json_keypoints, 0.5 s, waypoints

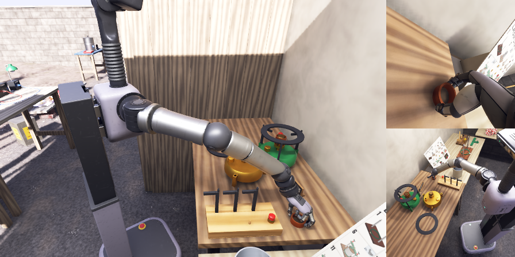R 489 -580 20, 0 0 -100, 26 -97 0, 44, tips 12 12 104, 20 68 106, 6 69 105, -8 34 50. Base. Camera -122 -831 697, 46 75 -48, 85 -53 -1
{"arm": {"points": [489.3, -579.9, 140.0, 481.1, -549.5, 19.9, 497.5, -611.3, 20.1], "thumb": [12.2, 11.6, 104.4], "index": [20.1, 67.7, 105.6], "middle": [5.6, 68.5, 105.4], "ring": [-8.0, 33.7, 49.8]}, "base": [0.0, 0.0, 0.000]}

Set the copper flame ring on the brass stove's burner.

{"arm": {"points": [493.6, -513.5, 202.3, 485.9, -490.4, 82.3, 501.0, -537.1, 82.4], "thumb": [14.1, 33.7, 100.2], "index": [18.9, 56.6, 104.4], "middle": [5.5, 57.2, 103.1], "ring": [-8.0, 34.2, 48.3]}, "base": [0.1, 0.1, 0.000]}
